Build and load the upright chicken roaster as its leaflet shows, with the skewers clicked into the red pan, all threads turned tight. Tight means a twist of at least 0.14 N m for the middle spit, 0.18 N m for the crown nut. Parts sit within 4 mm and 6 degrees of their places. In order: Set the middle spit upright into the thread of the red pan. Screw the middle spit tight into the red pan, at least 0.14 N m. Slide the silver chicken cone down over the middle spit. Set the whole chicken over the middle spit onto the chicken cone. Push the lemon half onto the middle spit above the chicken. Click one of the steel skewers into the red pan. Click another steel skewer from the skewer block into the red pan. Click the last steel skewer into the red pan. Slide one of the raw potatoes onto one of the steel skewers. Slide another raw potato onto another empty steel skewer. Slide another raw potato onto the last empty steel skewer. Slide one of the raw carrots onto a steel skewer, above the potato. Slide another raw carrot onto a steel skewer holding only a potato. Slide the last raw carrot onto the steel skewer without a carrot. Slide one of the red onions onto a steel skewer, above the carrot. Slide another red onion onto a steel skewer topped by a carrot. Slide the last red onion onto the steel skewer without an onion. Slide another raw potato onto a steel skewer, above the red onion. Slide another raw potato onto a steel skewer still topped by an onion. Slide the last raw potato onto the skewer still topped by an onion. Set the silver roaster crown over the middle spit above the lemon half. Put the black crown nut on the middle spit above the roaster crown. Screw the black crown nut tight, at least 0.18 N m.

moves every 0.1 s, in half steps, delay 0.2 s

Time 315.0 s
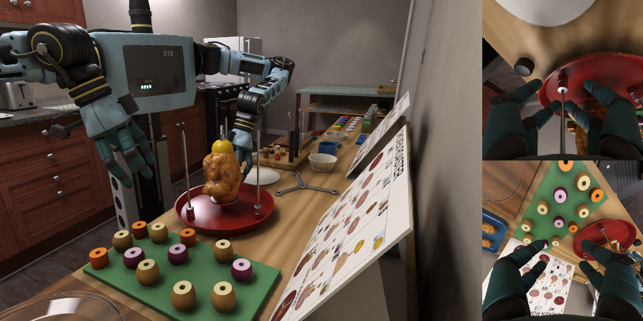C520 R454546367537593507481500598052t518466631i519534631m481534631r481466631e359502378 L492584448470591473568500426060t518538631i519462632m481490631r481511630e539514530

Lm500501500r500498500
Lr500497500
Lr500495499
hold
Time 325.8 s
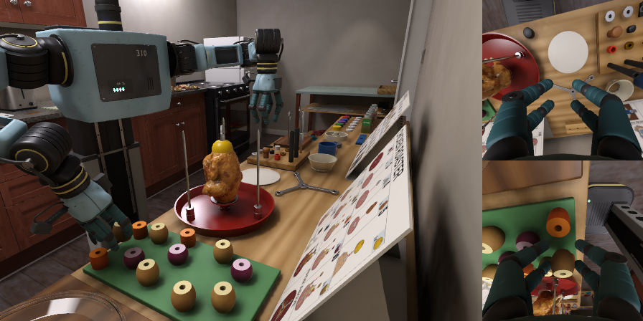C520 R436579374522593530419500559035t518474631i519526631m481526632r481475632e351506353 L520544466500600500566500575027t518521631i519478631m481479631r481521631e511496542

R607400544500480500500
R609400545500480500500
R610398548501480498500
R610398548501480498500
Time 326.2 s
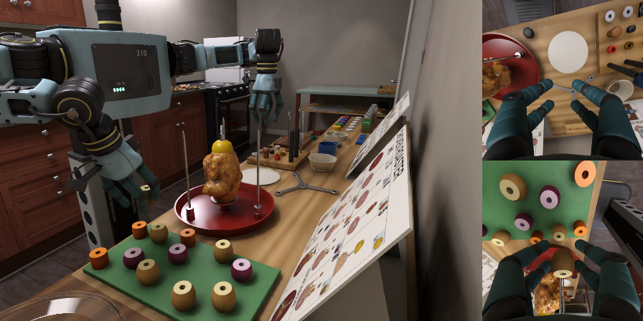C520 R452562380518593532413500550035t518474631i519525631m481526632r481475632e370506347 L520544466500600500566500575027t518521631i519478631m481479631r481521631e511496542

R610398548501480498500
R610400548501480498500
R612404548501480498500e638462534
R616414550501480498500e637456551 Le501498498
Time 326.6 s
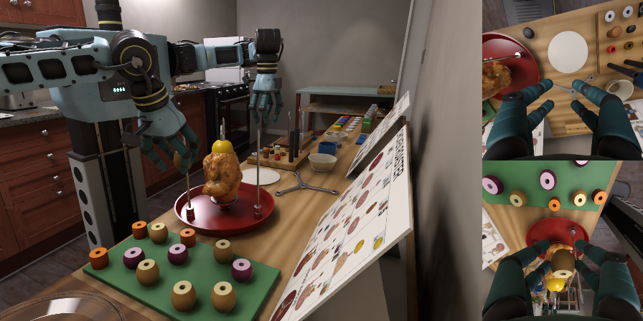C520 R472545388514593534408500539035t518474631i519525631m481526632r481475632e394503348 L520544466500600500566500575027t518521631i519478631m481479631r481521631e511496542

R624430552501480498500e637456568
R627450554501482498500
R614472549499484497500
R592488539499488497500
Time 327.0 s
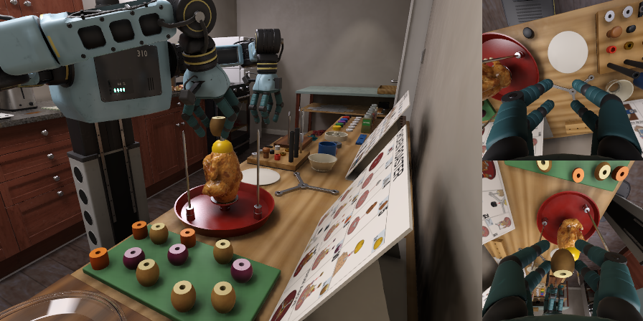C520 R492531397509593537404499527035t518474631i519525631m481526632r481475632e418496358 L520544466500600500566500575027t518521631i519478631m481479631r481521631e511497542

R559498525
R532500511
R512502502
R503502499501500498500
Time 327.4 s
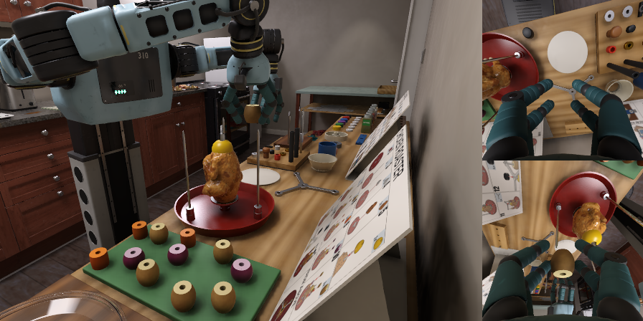C520 R508528404506593537402499520035t518474631i519525631m481526632r481475632e430494370 L521544466500600500566500575027t518521631i519478631m481479631r481521631e511497542

R498500499501500498500
hold
hold
R496500499
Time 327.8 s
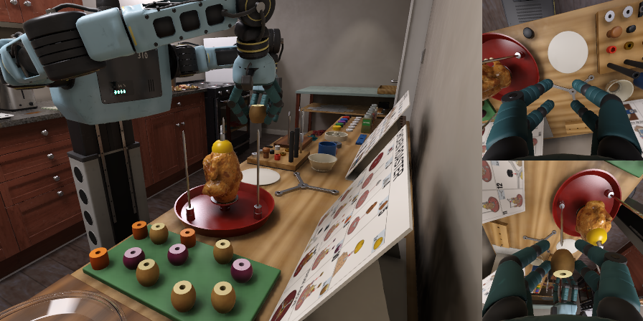C520 R509529404507593537402500519035t518474631i519525631m481526632r481475632e431494370 L521544466500600500566500575027t518521631i519478631m481479631r481521631e511497542

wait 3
R496498499
R494498498
hold
R494498498
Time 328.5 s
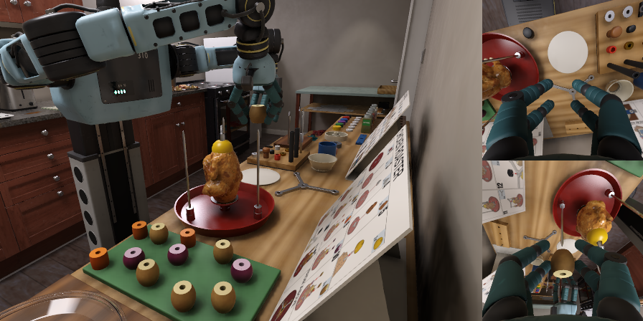C520 R509529404507593537402500520035t518474631i519525631m481526632r481475632e431494370 L521544466500600500566500575027t518521631i519478631m481479631r481521631e511497542

hold
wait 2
R497516497
R499532496498500499500
R499544496
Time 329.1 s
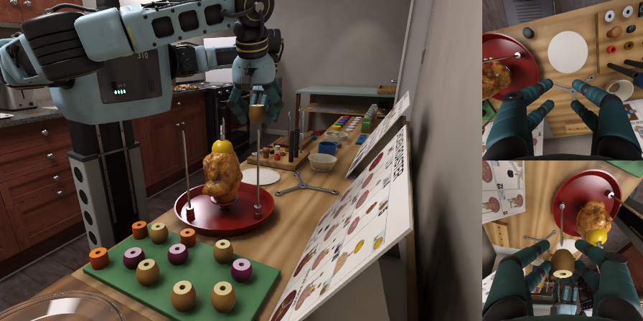C520 R509529403507593537402500520035t518474631i519525631m481526632r481475632e431494370 L521544466500600500566500575027t518521631i519478631m481479631r481521631e511497542

R498544499
R496544501
R496548501
R496562499503500499500
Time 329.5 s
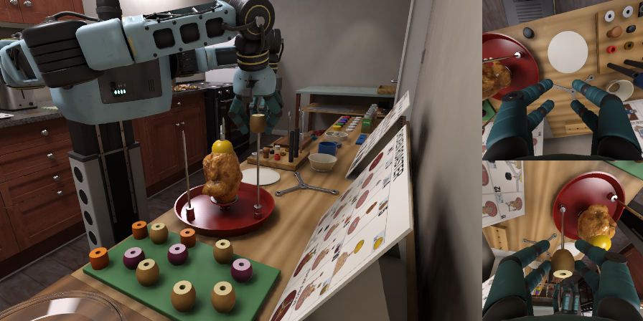C520 R509536403507593536402500520035t518474631i519525631m481526632r481475632e430498369 L521544466500600500566500575027t518521631i519478631m481479631r481521631e511497542

R496578499507498498500
R497594497e495544496
R496606499504500499500
R496612499
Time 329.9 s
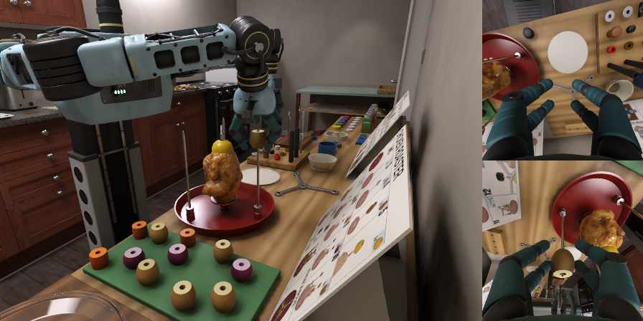C520 R509547403508592538402500519035t518474631i519525631m481526632r481475632e429505368 L521544466500600500566500575027t518521631i519478631m481479631r481521631e511497542

R496616501
R496618501
R496614499
R496592499e504538518
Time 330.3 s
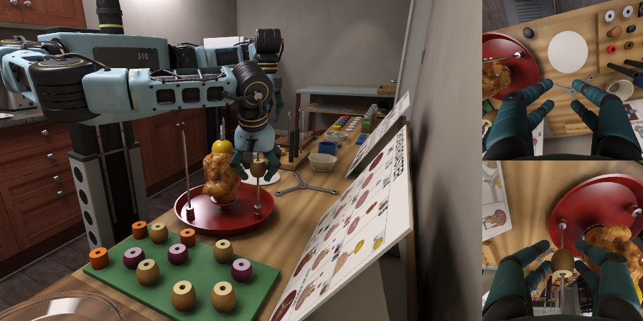C520 R509567403507591540402499519035t518474631i519525631m481526632r481475632e429514369 L521544466500600500566500575027t518521631i519478631m481479631r481521631e511497542

R496566499e503524516
R497536501
hold
hold
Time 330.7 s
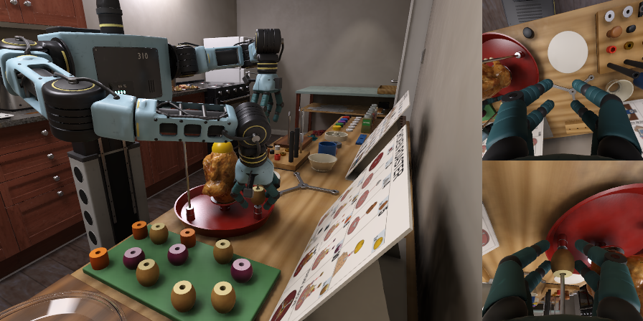C520 R509582403507591540402500519035t518474631i519525631m481526632r481475632e429520372 L521544466500600500566500575027t518521631i519478631m481479631r481521631e511497542

R496500499
hold
hold
Rm500498500r500502500
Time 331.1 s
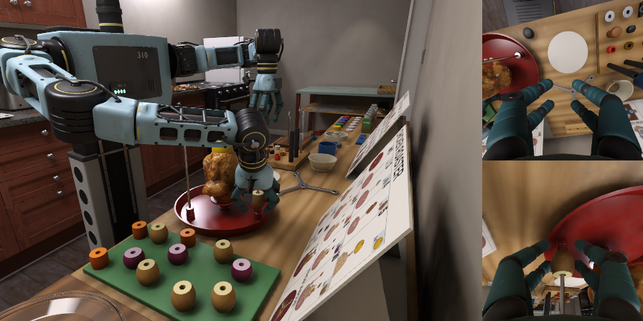C520 R509583403508591540402500519035t518474631i519525631m481525632r481475632e429520372 L521544466500600500566500575027t518521631i519478631m481479631r481521631e511497542

Rm500501500r500499500
R496498499t500498500i500502500m500502500r500498500
Rt500495500i500505500m500504500r500496500
Rt500493500i500508500m500508499r500492499
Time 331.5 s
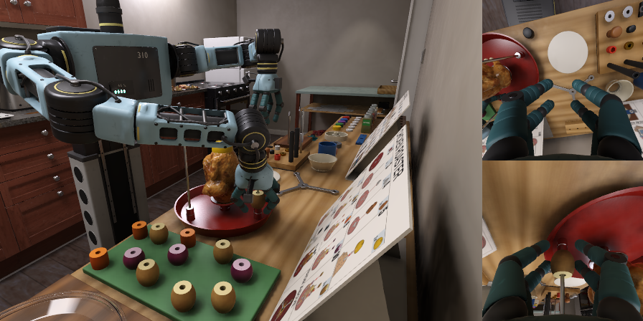C520 R509583403508592540402500519036t518474631i519526631m481527632r481474632e429520372 L521544466500600500566500575027t518521631i519478631m481479631r481521631e511497542

Rt500495500i500506500m500506499r500494499
hold
hold
hold
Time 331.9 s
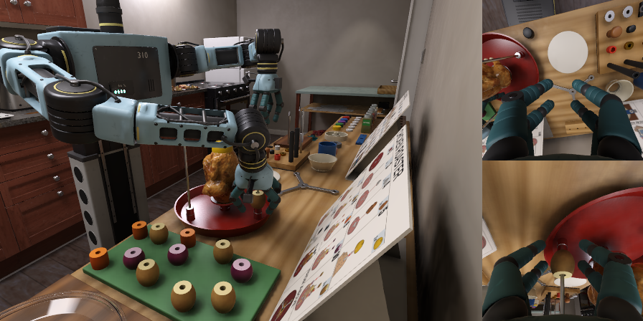C520 R509583403508592539402500519049t518467631i519533631m481533631r481467631e429520372 L521544466500600500566500575027t518521631i519478631m481479631r481521631e511497542

hold
R490494481500504500500
R480484448500512500500
R463476419500534500500m500499500
R447472405498564499500e409484417
R432472404498590499500e385478410
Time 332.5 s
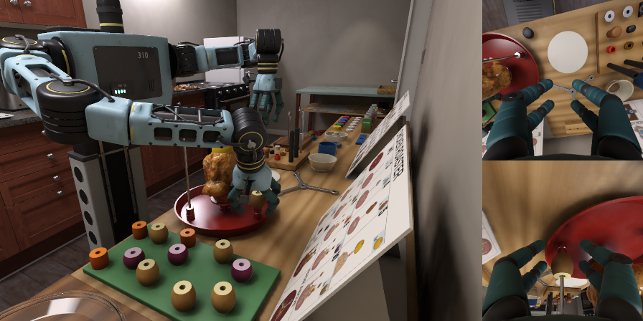C520 R507581396510592539404500527049t518467631i519533631m481533631r481467631e425519367 L521544466500600500566500575027t518521631i519478631m481479631r481521631e511497542

R425472407498606499500e376476420
R423474413500612500500e382472437
R424478416499614502500
R433490425501604503500
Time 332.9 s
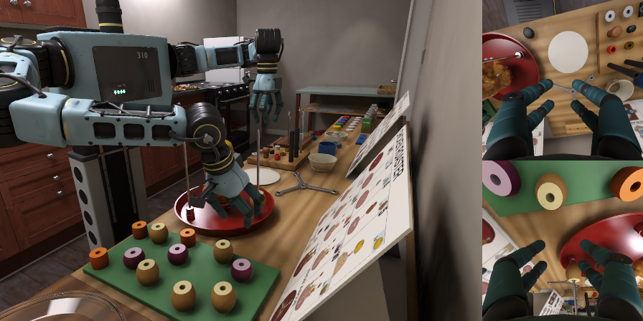C520 R495577379530592525434501575049t518467631i519533631m481533631r481467631e404515352 L520544466500600500566500575027t518521631i519478631m481479631r481521631e511497542

R447504439501584503500
R463516459502558501500
R477514475500534500500
R487508489499516502500
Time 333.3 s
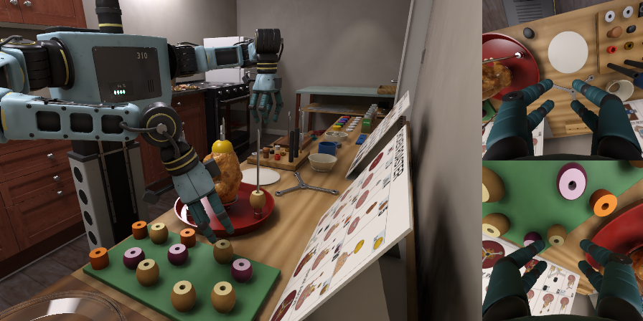C520 R486577367537592507481500598049t518467631i519533631m481533631r481467631e391513348 L520544466500600500566500575027t518521631i519478631m481479631r481521631e511497542

R495502496499506502500
hold
hold
R497500501
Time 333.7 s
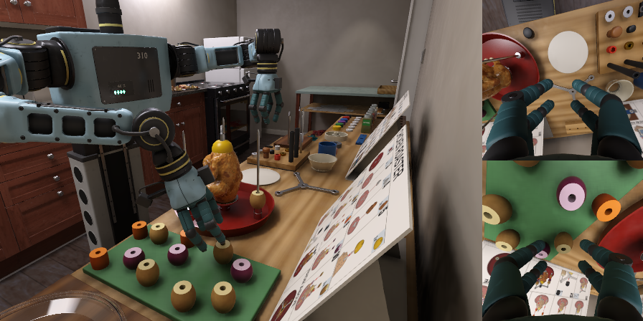C520 R485578366537593504488501599049t518467631i519533631m481533631r481467631e390513348 L520544466500600500566500575027t518521631i519478631m481479631r481521631e511497542

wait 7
R499498502
hold
hold
hold
R501528504
R502556505
R501570504
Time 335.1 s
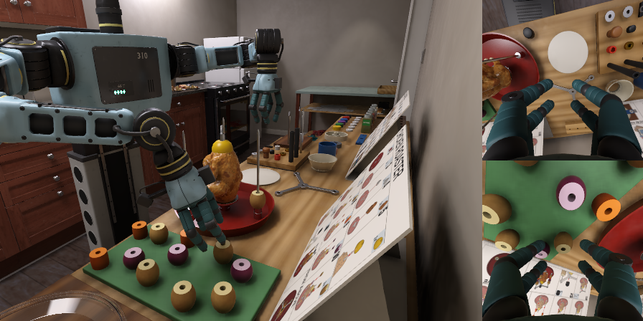C520 R485578366537593504488501599049t518467631i519533631m481533631r481467631e390514348 L520544466500600500566500575027t518521631i519478631m481479631r481521631e511497542

R499562502501502498500
R497540501
hold
R497504501500500500500
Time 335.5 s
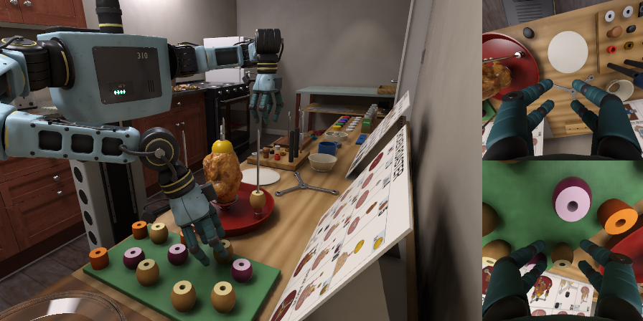C520 R485589366537593504489500599049t518467631i519533631m481533631r481467631e392518350 L521544466500600500566500575027t518521631i519478631m481479631r481521631e511497542

hold
hold
hold
Rt500507500i500494499m500496500r500504500
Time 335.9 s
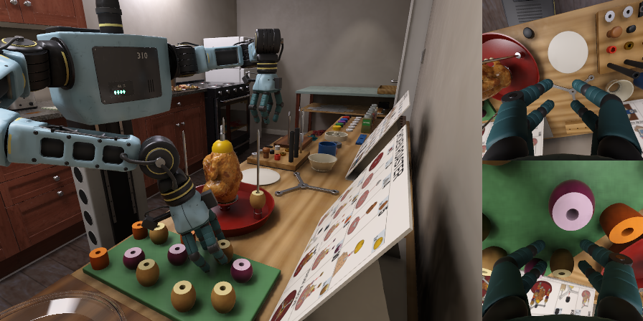C520 R485590367537593504489500599049t518467631i519533631m481533631r481467631e392519350 L520544466500600500566500575027t518521631i519478631m481479631r481521631e511497542

Ri500494499
Ri500495500m500496500
Ri500496500m500496500r500504500
Rm500496500
Rm500496500r500504500
